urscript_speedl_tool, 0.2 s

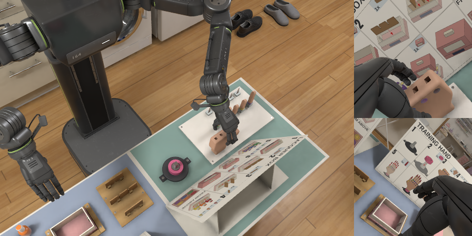R -310 835 317, 0 100 0, 62 0 -78, 81, tips 13 -10 103, 18 89 104, 3 90 105, -11 90 102, -24 88 86. L 197 959 537, 0 100 0, -62 0 78, 58, tips 13 -4 104, 20 -74 105, 5 -74 105, -9 -34 56, -18 -33 50. Base. Camera 1880, 3 85 53, 100 -4 0

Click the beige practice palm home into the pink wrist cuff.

speedl(in_tool([0.000, 0.000, 0.000, 0.00, 0.00, 0.00]), a=5) # right
rq_move(0) # right
set_thumb([0.000, 0.000, 0.000]) # right
set_index([0.000, 0.000, 0.000]) # right
set_middle([0.000, 0.000, 0.000]) # right
set_ring([0.000, 0.000, 0.000]) # right
set_little([0.000, 0.000, 0.000]) # right
speedl(in_tool([0.003, 0.003, 0.002, 0.00, 0.00, 0.00]), a=5) # left
rq_move(77) # left
set_thumb([0.000, -0.007, 0.000]) # left
set_index([0.000, 0.010, 0.000]) # left
set_middle([0.000, 0.008, 0.000]) # left
set_ring([0.000, 0.000, 0.000]) # left
set_little([0.000, 0.000, 0.000]) # left
set_base([0.000, 0.000, 0.00])
